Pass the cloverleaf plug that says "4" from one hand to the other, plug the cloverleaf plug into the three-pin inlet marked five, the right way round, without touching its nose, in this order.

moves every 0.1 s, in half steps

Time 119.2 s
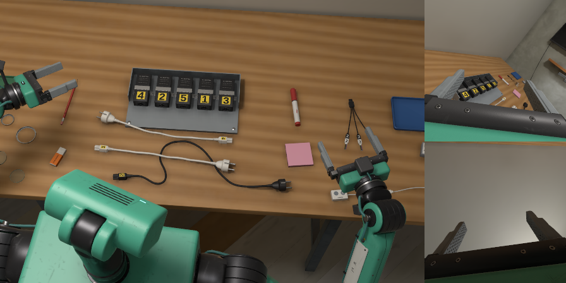C561 R581798420471507595405509471110e578867314 L408812474585508552551460424110e323853375

R498498498 L500498498
R493504503498500502500 L505500497
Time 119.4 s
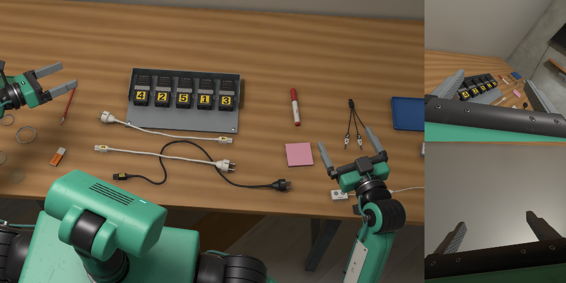C561 R581798420471507595405508471110e578867314 L408812474585508552551460424110e323853375

R484512509495498507500 L511504494501500504500
R467526520485498515500 L522510492500502510500
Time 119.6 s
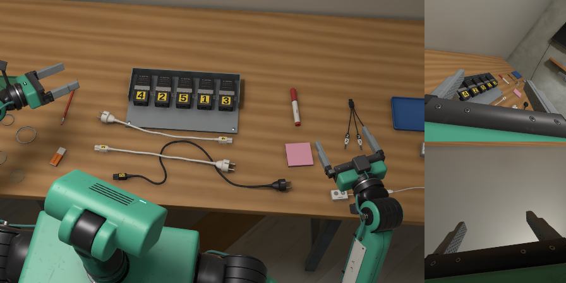C561 R579800421470509595405504470110e578867314 L410813474585509552551461424110e323853375

R451540533475498526500 L537518489499504514500
R439552541465498532500 L547524487500504520500
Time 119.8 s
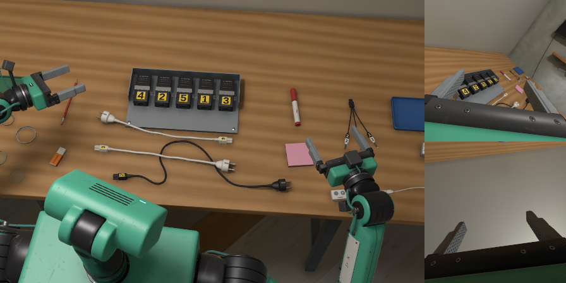C561 R573805426468516593405491469110e580867314 L414815473585514551552463423110e322852377

R437556543458498539500 L550528483499506524500
R437554541453502542500 L548526483499508526500
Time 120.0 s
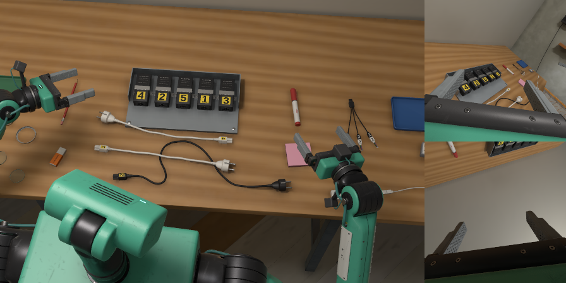C561 R567811430465526590408473472110e582865316 L420818472584522549554468422110e322850380

R439554539451506541500 L548528483499508528500
R442552535447508541500 L548530485500510531500
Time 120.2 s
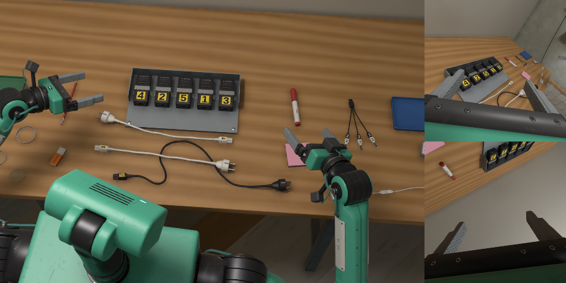C561 R560817434463536585413456480110e586862320 L425821470583531546554474420110e323848384

R442552533445510542495e526476562 L546530483500510533500
R445550532445514540500e519480569 L544530484500512533500
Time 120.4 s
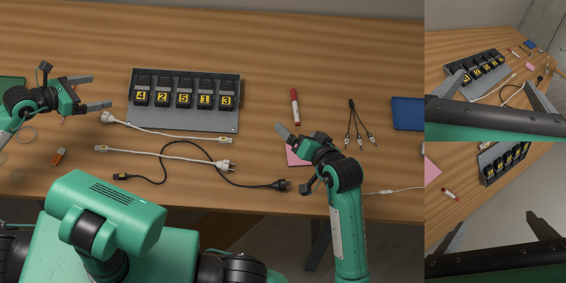C561 R554822438459547578420440494105e589859326 L430824469580541543554480418110e324846388

R447550532444518538483e512482574 L542528484500512533500
R449548531442522533500e507482577 L540530483498514532500
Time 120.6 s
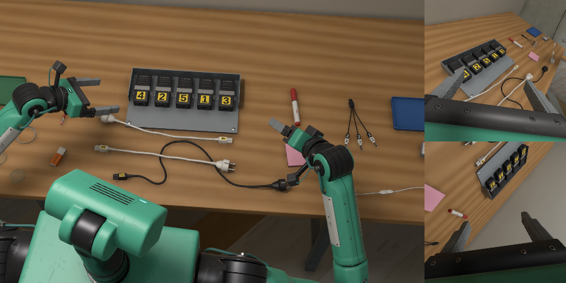C561 R549828442458557570429431513093e590857333 L434828467577550539552486416110e327845394

R448548528443524532487e494490580 L540530483498514532486
R448548528443526530500 L540532483496516532500
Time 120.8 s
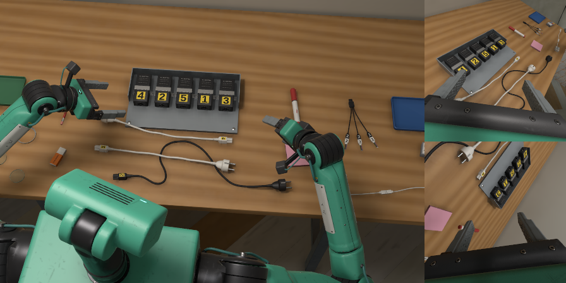C561 R543833445457566561439429534080e590856341 L438831466573559535549491413096e330843399

R449550529441528529488 L540532483496516532477
R452548527442532525500 L538532485496516530500
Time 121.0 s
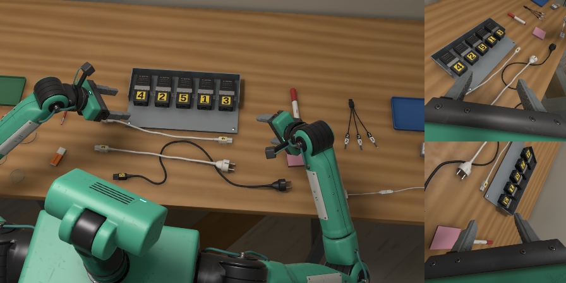C561 R538838448456574551450433555068e587856350 L442835465567568530545495411081e334841404

R450550527443534519488 L538532483496518530486
R448550528444534515500 L536534483497518528500
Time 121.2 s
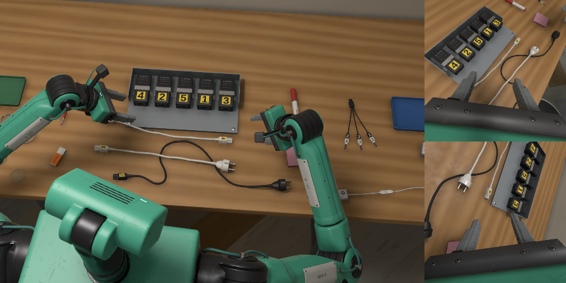C561 R533844451457581540462443573056e584856358 L447838463562575524539498408067e339840409

R448552528444536513487e471488574 L536536485497518526486
R445554530445536510500e486472569 L536538485495518526500
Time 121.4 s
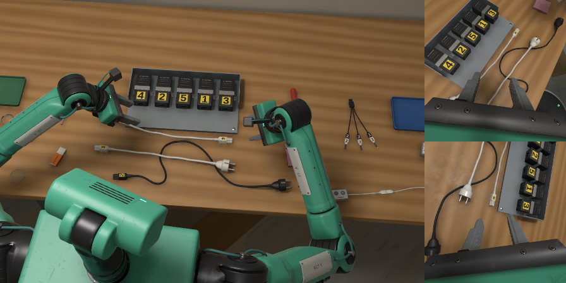C561 R527850455457586529475458587043e580855366 L450843462556581519533500406053e343839414

R447556530448536506489e487468567 L536540485495516526485
R449558531452536505500e469482563 L534542484496514522500
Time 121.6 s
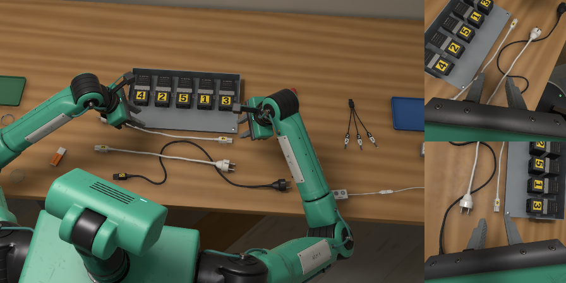C561 R522856458459590517487476596032e579852373 L454847460549586515527501404038e348839417

R449562531455534501500e466484559 L531544486495514517492
R452558527465528499500e470484551 L525540489495510513500
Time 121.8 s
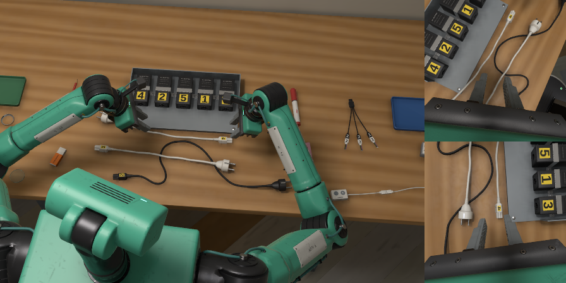C561 R517863462460592507499491600032e576851379 L457852459545589511523500403030e353839420

R461550523476520497500 L520534492498508510500
R473538515486512499500 L514524493499504506500
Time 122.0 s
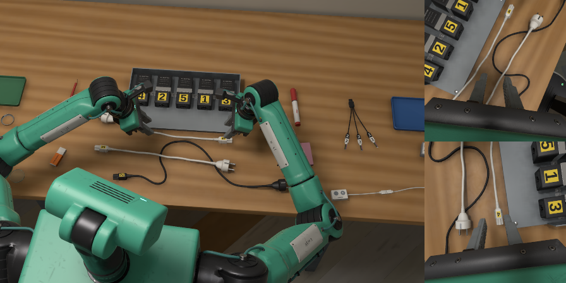C561 R513868464461592503505499600032e573850383 L459856459542590509520500402030e356839421

R484524511 L509514494
R493512505 L503506496
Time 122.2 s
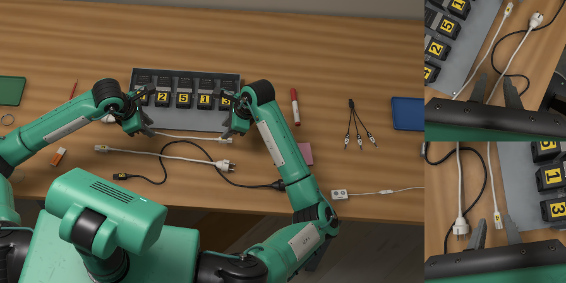C561 R512870465461592502506501600032e570850384 L460857458542590509520500402030e357840421

R496504501 L500502498
hold
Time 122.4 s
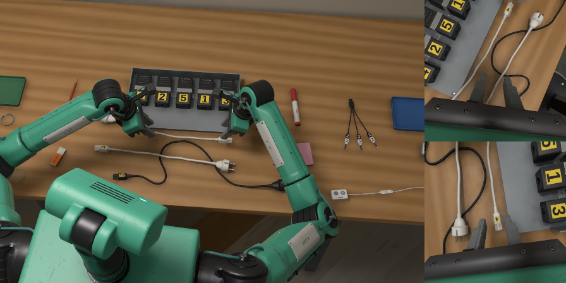C561 R511871465461592502506500600032e570851384 L460857458542590509520500402030e357840421

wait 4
R499496496 L498496498
hold
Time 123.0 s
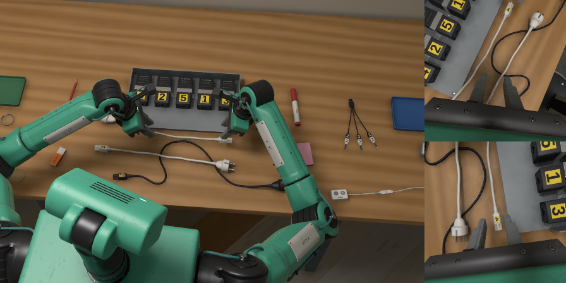C561 R511870465461592502506500600032e570851384 L460857458542590509520500402030e357840421

hold
hold
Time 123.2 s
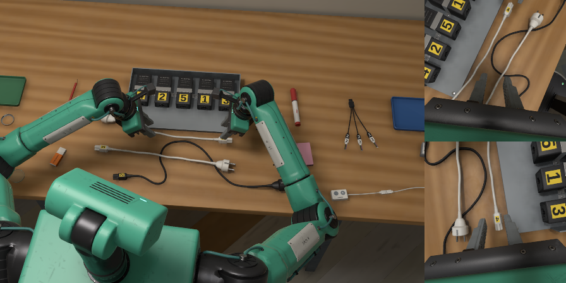C561 R511870465461592502506500600032e570851384 L460857458542590509520500402030e357840421

R498508500500500500495
R496522499
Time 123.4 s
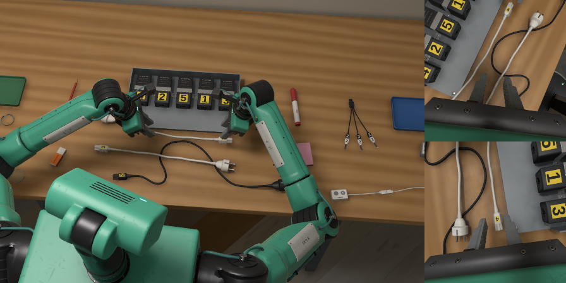C561 R511871465461592502506500600027e570851384 L460857458542590509520500402030e357840421

R494538501500502498500
R494546501
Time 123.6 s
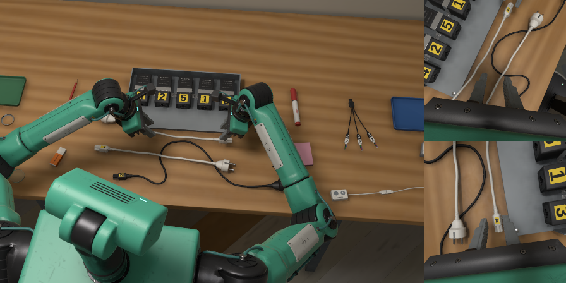C561 R511875465462592502506500600027e569852383 L460857458542590509520500402030e357840421

R496546499
R500538498
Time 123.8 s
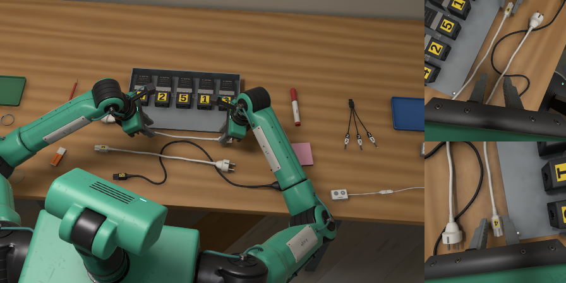C561 R510880465462592503507500600027e569854382 L460857458542590509520500402030e357840421

R500526498
R498516498
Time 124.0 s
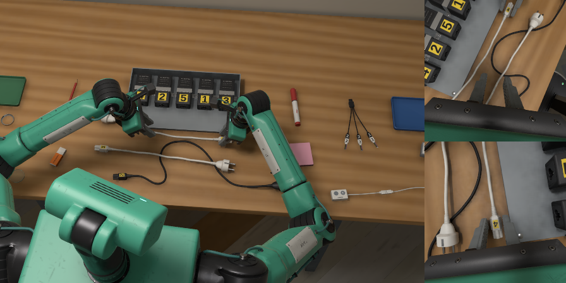C561 R510883465462592502507500600027e569854381 L460857458542590509520500402030e357840421

hold
R500500498
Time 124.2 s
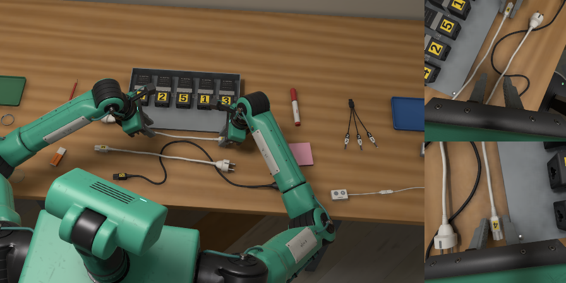C561 R510884465462592503507500600027e568855381 L460857458542590509520500402030e357840421

R500498498500500500473
hold
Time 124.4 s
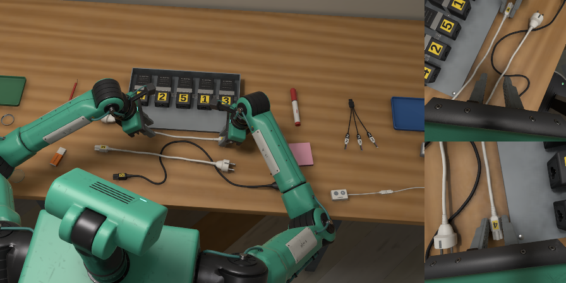C561 R510884465462592503507500600021e569855381 L460857458542590509520500402030e357840421

hold
hold
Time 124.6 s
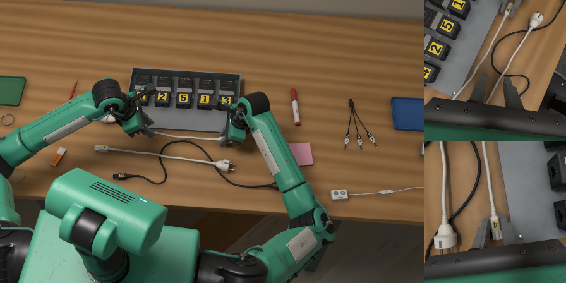C561 R510884465462592502507500600020e569855381 L460857458542590509520500402030e357840421

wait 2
R498486498 L504498499500502500500
R496472497 L512498502500506500500
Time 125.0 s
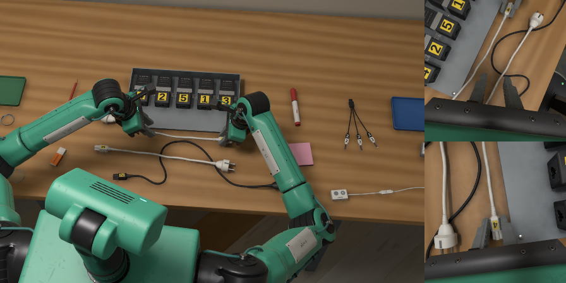C561 R510884465462592502507500600020e569855381 L460857458542590508520500402030e357840421

R492452498 L523500507500512500500
R483440495502500502500 L533500511500518500500
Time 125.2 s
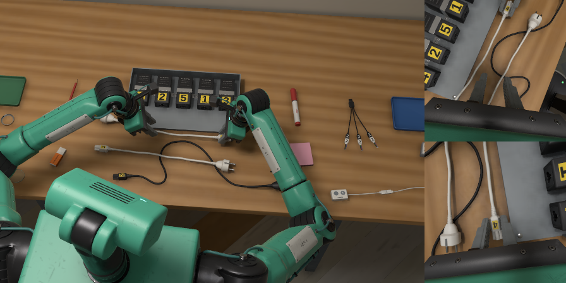C561 R509879465462592503507500600020e569853382 L462857459542590507516500401030e359840422

R465436491501498504500 L539500510500522500500
R449442488 L539502508502524500500
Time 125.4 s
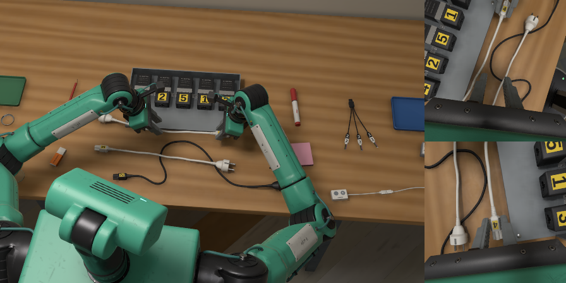C561 R507873465461592503507499600020e568852384 L466857460542591503508500400030e363839424

R438458486502498502500 L540504504502524500500
R430472484501498504500 L539504500500520500500
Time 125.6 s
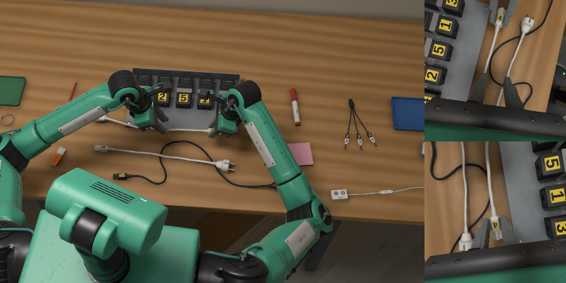C561 R500868463460592503506499600020e566852387 L471858461542591500499500400030e367838426

R438484484 L535504499500512500500
R449492488 L529504498
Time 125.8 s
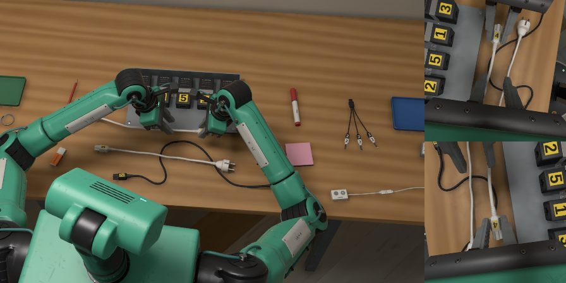C561 R493866462459591503505499600020e563853388 L475859461542591497494500400030e371838427

R465496491 L521502498
R477498493e481508504 L511500498
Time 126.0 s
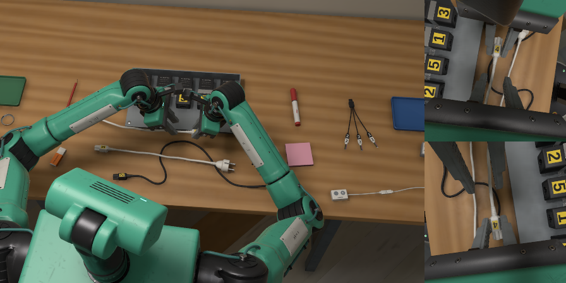C561 R490866461459591503505499600020e561853389 L477859461542591497494500400030e373838428

L504500499
hold
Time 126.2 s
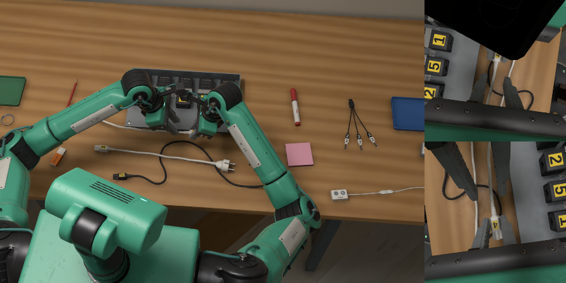C561 R488866461459591503505499600020e560854389 L478859461542591498494500400030e373838428

hold
hold
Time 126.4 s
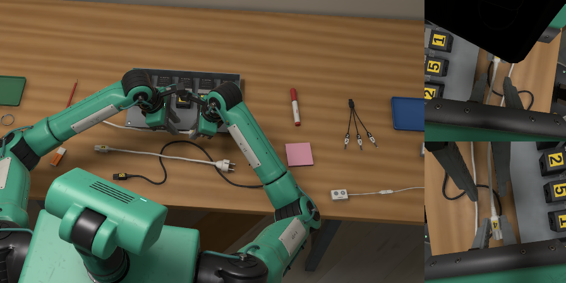C561 R488866461459591503505499600020e560854389 L478859461542591498494500400030e373838428

hold
R498498498 L502504498
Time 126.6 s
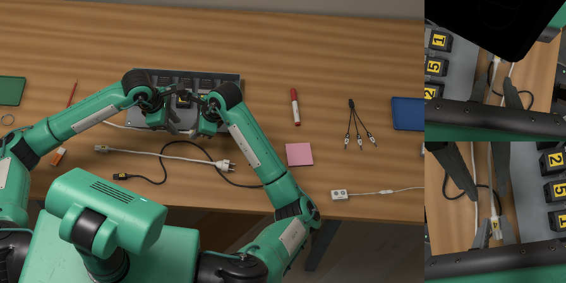C561 R488866461459591503505499600020e560854389 L478859461542591498494500400030e373838428

L509512498500500498497
L517522497
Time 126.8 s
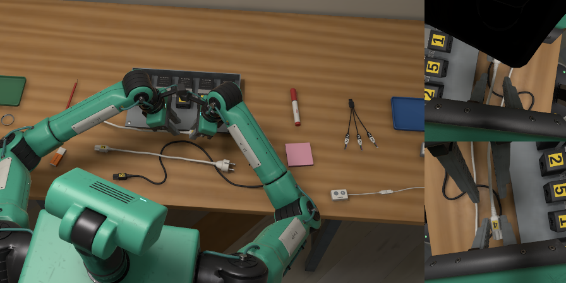C561 R488866461459591503505499600020e560854389 L479861461543590498494500400027e374839427

L521526498
L519526498
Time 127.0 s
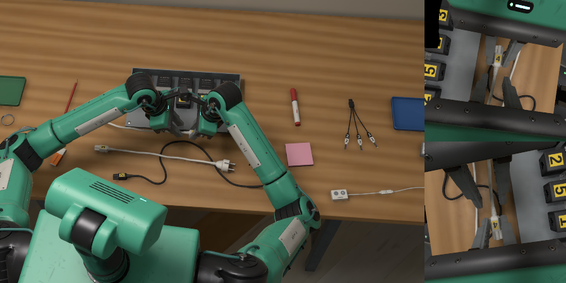C561 R488866461459591503505499600020e560854389 L481864461543590498494500400027e376840427

L515522499502500498495e516516493
L511516498
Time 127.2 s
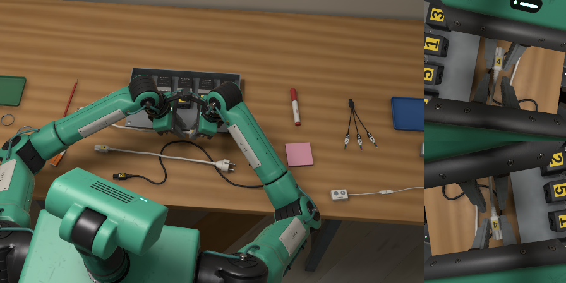C561 R488866461459591503505499600020e560854389 L482866461543590498494501400022e377841426

L507508497
L502500498500500500500
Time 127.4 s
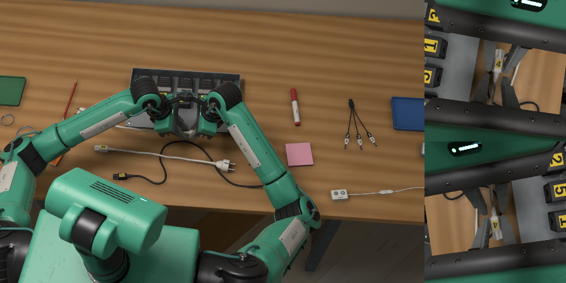C561 R488866461459591503505499600020e560854389 L483867461543590498494501400022e378842426

hold
L498498498
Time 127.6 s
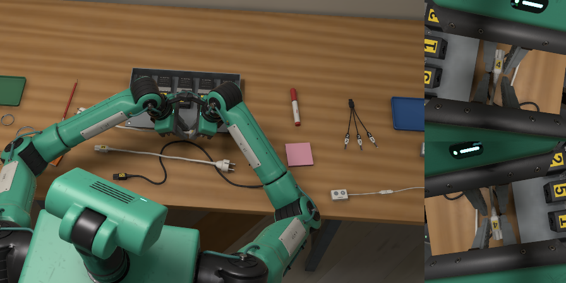C561 R488866461459591503505499600020e560854389 L483868461543590498494501400022e378842426

L498498498500500500478
hold
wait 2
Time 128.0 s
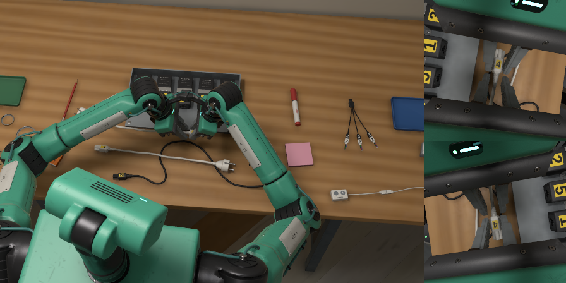C561 R488866461459591503505499600020e560854389 L483867461543590498494501400022e378842426

hold
hold
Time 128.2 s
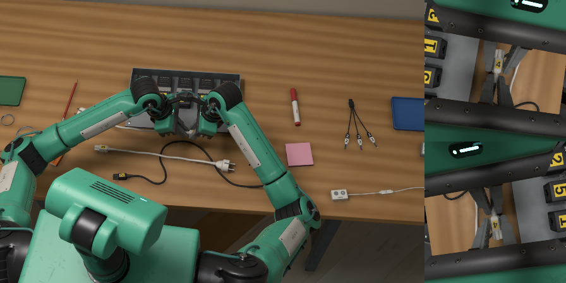C561 R488866461459591503505499600020e560854389 L483867461543590498494501400008e378842426

hold
hold
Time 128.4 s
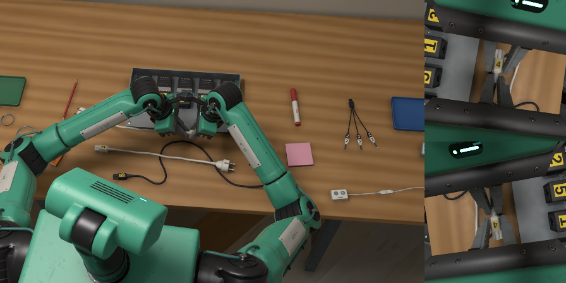C561 R488866461459591503505499600020e560854389 L483867461543590498494501400008e378842426

hold
R498498498502500500522
hold
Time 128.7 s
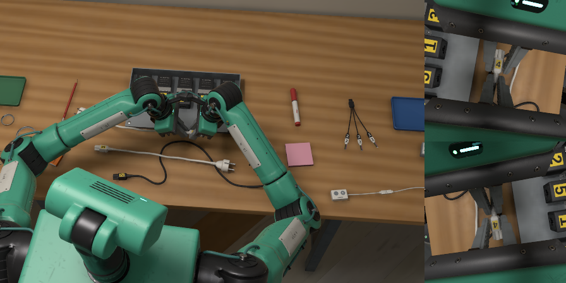C561 R488866461459591503506499600020e560854389 L483867461543590498494501400008e378842426

hold
hold
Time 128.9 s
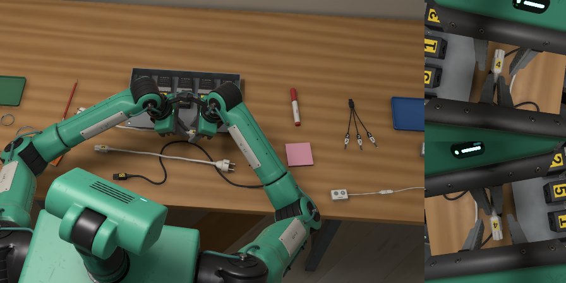C561 R488866461458591504506498600042e560854389 L483867461543590498494501400008e378842426

R502492498
R508484500
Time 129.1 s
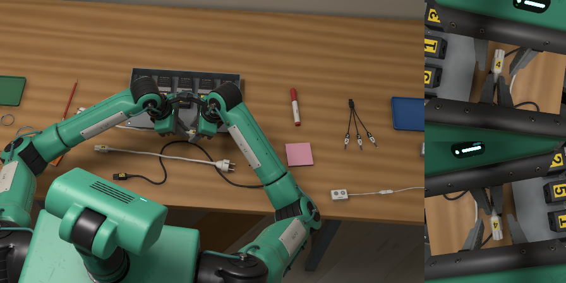C561 R488866461459591504505498600042e560854389 L483867461543590498494501400008e378842426

R517468505
R530450512500502502500
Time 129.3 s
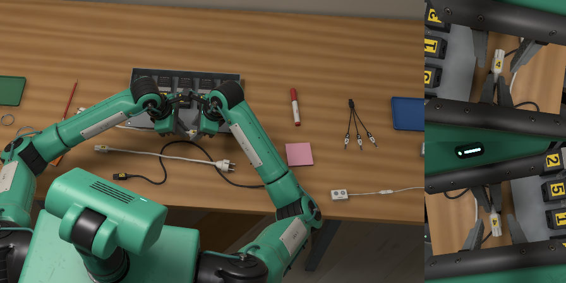C561 R490863461459591504505498600042e561853390 L483867461543590498494501400008e378842426

R542442523500504508500e536458515 L498500500500498500500
R546446534502510513500e541460508 L496504499500492502500
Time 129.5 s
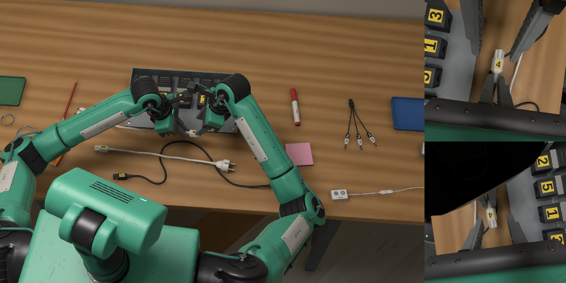C561 R494857463456590504507498600042e564849391 L483868461543590498494501400008e378842426

R547454542503514517500 L495510503497480505500
R544462545504516521500 L493514505496466507500
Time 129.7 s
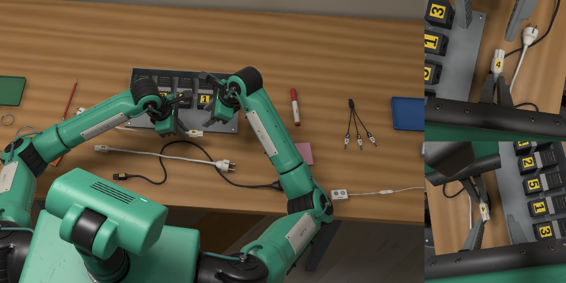C561 R499852468452587507512498599042e567846391 L483869462542591500501500400008e378843426

R543470549504516523500 L491516506496458509500
R545476552504516521500 L490516508496454509500
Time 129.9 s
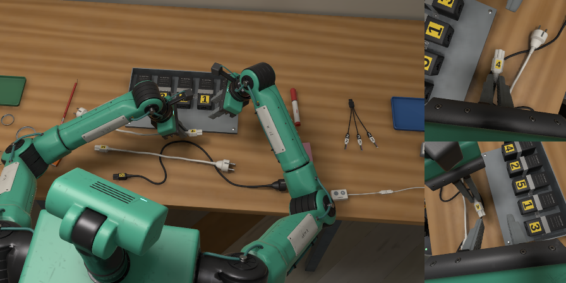C561 R504849473445583511518499598042e568845391 L482871463539592505515499401008e378844425

R541484549502514519500 L494514511496452509500
R535494541501512515500 L494514511498450508500
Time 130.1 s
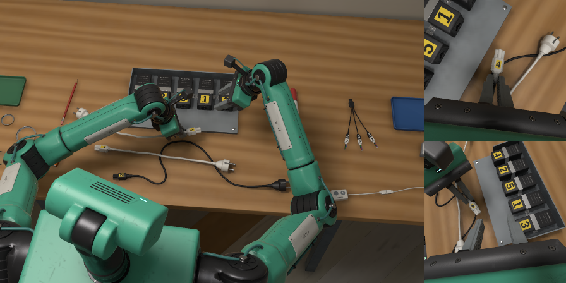C561 R508848479440579515523499597042e569845391 L481872464534594509532498405008e379844425

R522502531502508509500 L494512509501450506500
R513506519503504505500 L494510509501450504500
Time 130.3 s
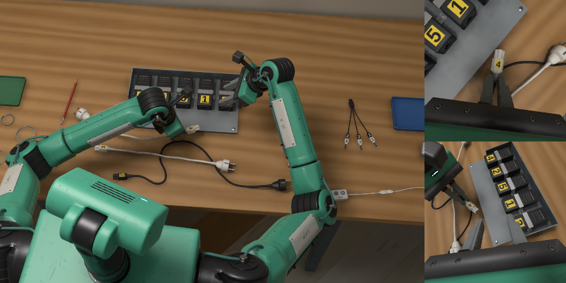C561 R511848482438576517526500597042e569844391 L481874465530594515549499413008e381845424

R505506507502502502500 L496508511502450502500
L494510511502452502500e524518491
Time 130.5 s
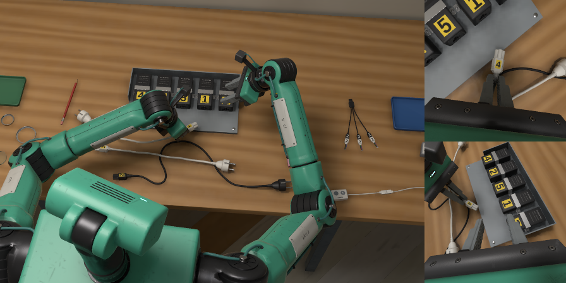C561 R512849484437575518526500596042e569845391 L481875466525594521564500423008e382847424

L496510511504452501500
L496510511504450501500
